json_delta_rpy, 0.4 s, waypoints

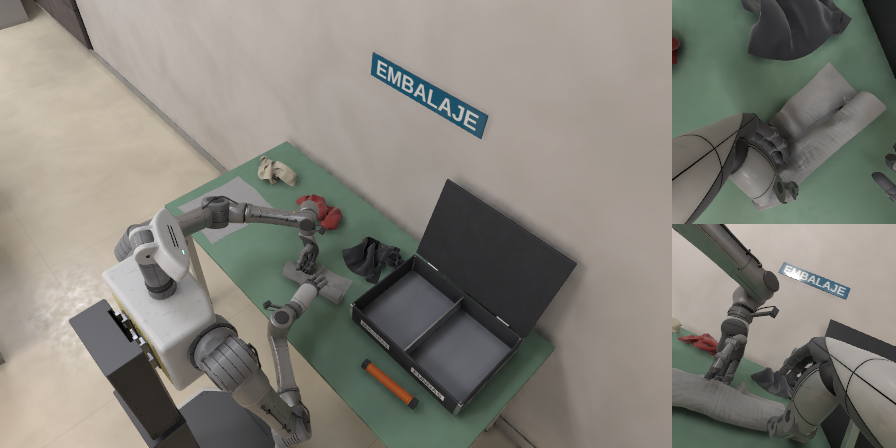R 552 -2 86, 65 26 -72, 74 0 67, 62, tips 12 12 134, 25 90 135, 7 90 136, -11 90 131. L 597 116 45, -79 -26 -55, -57 0 82, 36, tips 14 -25 134, 25 -76 135, 7 -77 135, -11 -77 131. Base. Camera -128 -791 1603, 47 47 -75, 73 -69 2

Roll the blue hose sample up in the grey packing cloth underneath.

{"right": {"position": {"x": 5.8, "y": -2.2, "z": 2.9}, "rotation": {"roll": -1.2, "pitch": 2.3, "yaw": 0.0}, "grip": 0.49, "thumb": {"thumb_x": 1.0, "thumb_y": 5.6, "thumb_z": 0.0}, "index": {"index_x": 0.0, "index_y": -7.6, "index_z": 0.0}, "middle": {"middle_x": 0.0, "middle_y": -6.0, "middle_z": 0.0}, "ring": {"ring_x": 0.0, "ring_y": -5.0, "ring_z": 0.0}}, "left": {"position": {"x": 24.3, "y": 8.3, "z": 27.4}, "rotation": {"roll": 0.1, "pitch": -0.5, "yaw": 0.1}, "grip": 0.40, "thumb": {"thumb_x": -1.0, "thumb_y": 3.0, "thumb_z": 0.0}, "index": {"index_x": 0.0, "index_y": -3.0, "index_z": 0.0}, "middle": {"middle_x": 0.0, "middle_y": -3.0, "middle_z": 0.0}, "ring": {"ring_x": 0.0, "ring_y": -3.0, "ring_z": 0.0}}, "base": {"forward": -0.1, "left": 0.0, "turn_left": 0.0}}
